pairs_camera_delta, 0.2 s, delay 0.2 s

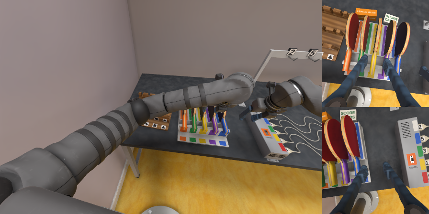R 435 52 618, 5 40 91, 99 10 -10, 42. L 248 11 618, 6 28 96, 99 10 -9, 42. Camera 1430, 0 -71 -70

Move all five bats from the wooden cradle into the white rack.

done
